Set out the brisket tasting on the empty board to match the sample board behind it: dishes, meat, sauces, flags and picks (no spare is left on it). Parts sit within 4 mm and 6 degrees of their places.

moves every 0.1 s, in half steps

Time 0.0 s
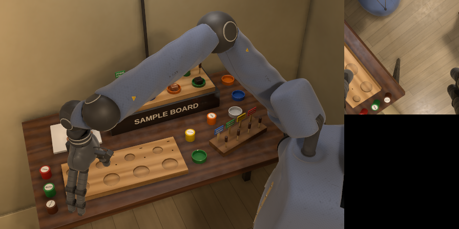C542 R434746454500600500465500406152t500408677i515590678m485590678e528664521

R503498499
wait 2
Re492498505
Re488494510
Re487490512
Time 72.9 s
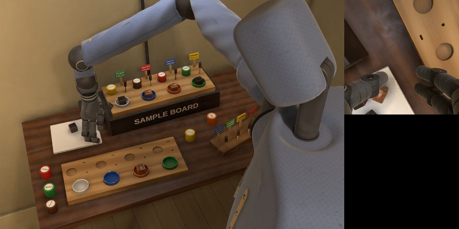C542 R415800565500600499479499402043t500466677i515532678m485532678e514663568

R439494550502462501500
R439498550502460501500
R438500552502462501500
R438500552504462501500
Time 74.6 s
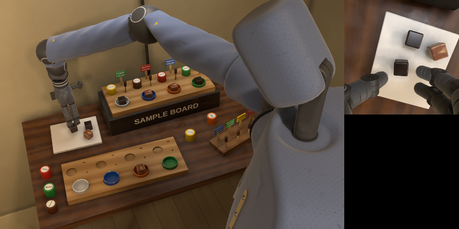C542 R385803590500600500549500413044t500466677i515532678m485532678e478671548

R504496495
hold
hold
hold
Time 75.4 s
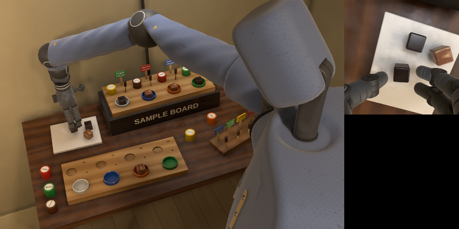C542 R386808590500600500549500413044t500466677i515532678m485532678e478674547

R503526497
R503520497
R503508497
hold
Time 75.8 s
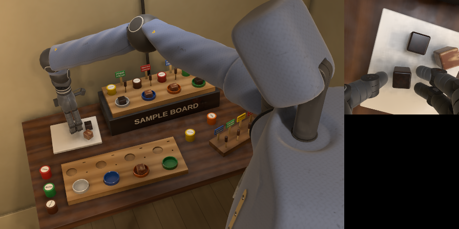C542 R386813591500600500549500413044t500466677i515532678m485532678e477678546

hold
Rt500504500i500496500m500496500
Rt500512500i500488500m500488500
Rt500512500m500488500
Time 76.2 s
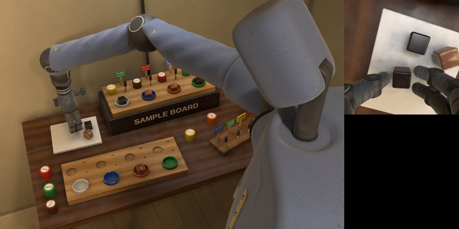C542 R386813591500600500549500413030t500473677i515526678m485526678e477678546

Rt500512500i500488500m500488500
Rt500501500i500499500m500498500
Rt500503499i500498499m500497499
Rt500504499i500497499m500496499
Rt500505499m500496499
hold
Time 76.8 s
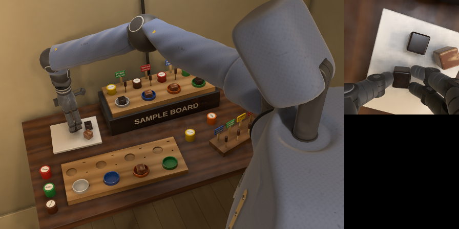C542 R386812591500600500549500413025t500476678i515523679m485523679e477678546

hold
R505482487500504500500
R507466475500506500500
R515462450500506500500
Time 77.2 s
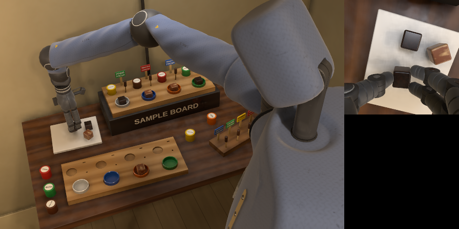C542 R387809587500600500547500412024t500476678i515523679m485523679e479675548

R521468422500506500500
R524474407500506500500
R526480397498506499500
R525486394498506499500e523490513
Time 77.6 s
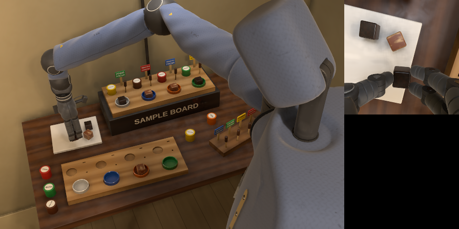C542 R392804567500600500543501410024t500476678i515523679m485523679e490669556

R523488393498506499500e516492508
R526490392498506499500e512496507
R528492391498506499500
R527492393498506499500
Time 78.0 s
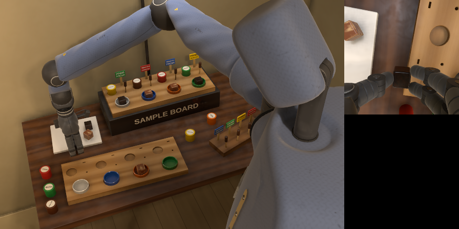C542 R397803545499600501538501408024t500476678i515523679m485523679e494666559

R527492393498506499500
R526494392498506499500
R525496394498506499500e488504493
R524498402499506497500
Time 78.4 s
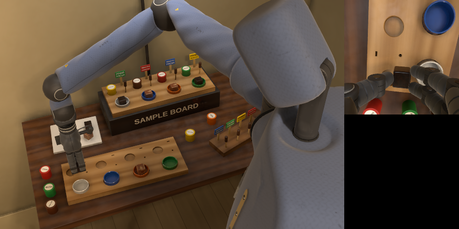C542 R403802522499600500534501406024t500476678i515523679m485523679e494667559

R522498414499506497500
R516502434498504499500
R510506457498504499500
R507504477500504500500
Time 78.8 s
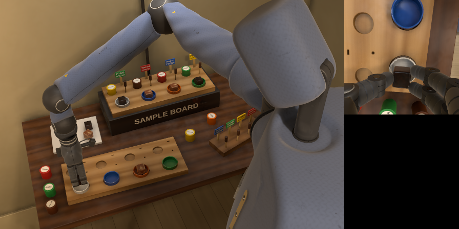C542 R406803510500600500531500405024t500476678i515523679m485523679e492669557

hold
R501496496498500499500
hold
hold
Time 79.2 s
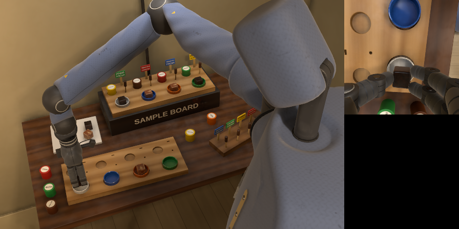C542 R406803510500600499530499405024t500476678i515523679m485523679e491669557

hold
hold
R501496498
R500496500
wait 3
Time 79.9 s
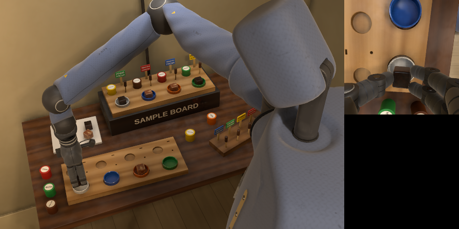C542 R406803510500600499530499405024t500476678i515523679m485523679e491669557

R503510499502500501500
R502522501501498503500
R503528499
R503524499
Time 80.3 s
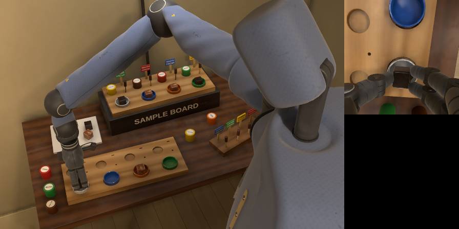C542 R406808510500600500531500405024t500476678i515523679m485523679e491671557

R501512498t500501499i500499499m500499499
Rt500496499i500504499m500504499
Rt500493499i500507499m500507499
R503496497i500507500m500507500
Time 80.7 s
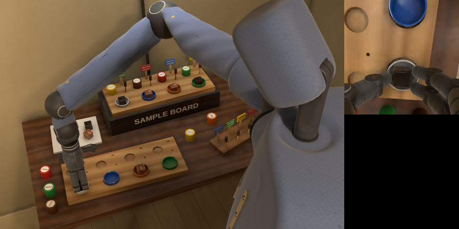C542 R406810510499600500531500405034t500471677i515527678m485527678e491672556

Ri500504500
Rm500502500
hold
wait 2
R501484498
